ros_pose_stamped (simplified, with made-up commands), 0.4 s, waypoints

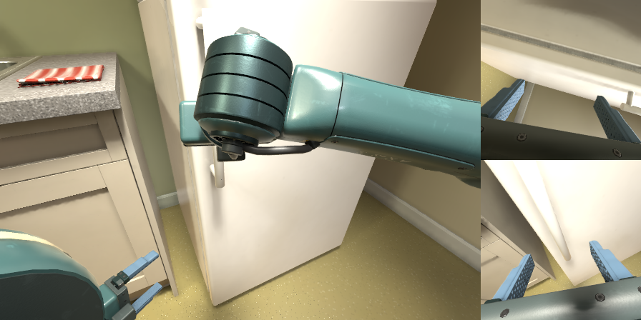R 386 217 871, 65 50 -57, 59 -81 -4, 80. L 273 356 528, 98 -10 -16, 16 -1 99, 100. Base. Head 27 33. Camera 108 41 1037, 74 39 -55, 46 -89 0
right_pose: {position: {x: 0.3862, y: 0.2171, z: 0.8711}, orientation: {x: -0.844, y: -0.265, z: -0.437, w: 0.160}}
right_gripper: {position: 0.0803}
left_pose: {position: {x: 0.2725, y: 0.3556, z: 0.5280}, orientation: {x: 0.562, y: 0.512, z: 0.434, w: 0.483}}
left_gripper: {position: 0.1000}
base: {forward: 0.0000, left: 0.0000, turn_left: 0.000}
head: {pan: 0.479, tilt: 0.578}

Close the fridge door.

right_pose: {position: {x: 0.3866, y: 0.2185, z: 0.8700}, orientation: {x: -0.844, y: -0.265, z: -0.437, w: 0.160}}
left_pose: {position: {x: 0.2726, y: 0.3556, z: 0.5281}, orientation: {x: 0.562, y: 0.512, z: 0.434, w: 0.483}}
base: {forward: 0.0002, left: 0.0002, turn_left: 0.000}
